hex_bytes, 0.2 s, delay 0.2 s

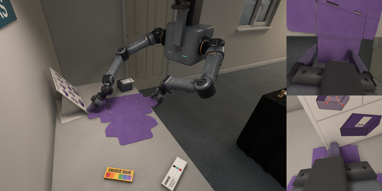R -401 730 909, -69 66 -29, -39 0 92, 0. L 99 745 1043, -43 88 18, -22 -29 93, 94. Base. Camera 760, 1 55 84, 100 -2 0

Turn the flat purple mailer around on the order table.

800800800800800800FFF7FE80980A800800800000800800800
